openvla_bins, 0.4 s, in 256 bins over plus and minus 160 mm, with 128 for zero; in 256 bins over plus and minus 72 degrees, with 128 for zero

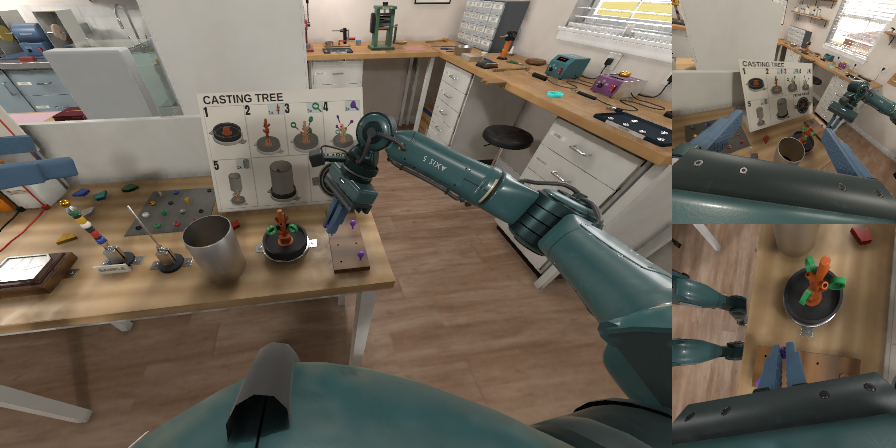R -11 3 528, -39 78 49, -44 -63 64, 8. L -360 -83 299, 49 -37 79, 86 34 -38, 110. Base. Camera 462, 0 -72 -70

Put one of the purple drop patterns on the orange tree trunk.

104 119 105 142 106 83 1 128 128 128 128 128 128 255 128 128 128
